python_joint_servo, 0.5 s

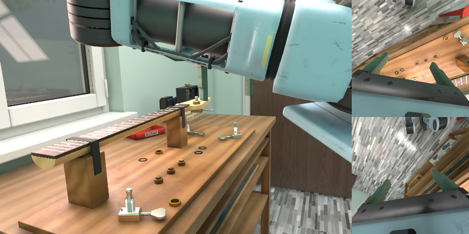R joints 130 42 -70 137 111 -102 98, 326 -156 190, 0 0 -100, 0 100 0, 110. L joints 144 46 -88 118 110 -98 73, 429 193 213, 0 0 -100, 0 100 0, 110. Torso joints 308. Base. Camera -109 549 286, 90 -38 -19, -40 -92 -5
right.servo_j([2.263, 0.741, -1.228, 2.392, 1.935, -1.788, 1.706])
right.gripper.move(0.110)
left.servo_j([2.505, 0.812, -1.542, 2.053, 1.918, -1.706, 1.270])
left.gripper.move(0.110)
torso.move(0.308)
base.move(0.000, 0.000, 0.000)

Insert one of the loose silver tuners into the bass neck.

right.servo_j([2.267, 0.737, -1.227, 2.397, 1.940, -1.788, 1.715])
left.servo_j([2.507, 0.817, -1.540, 2.061, 1.920, -1.706, 1.273])
base.move(0.099, -0.033, 0.101)
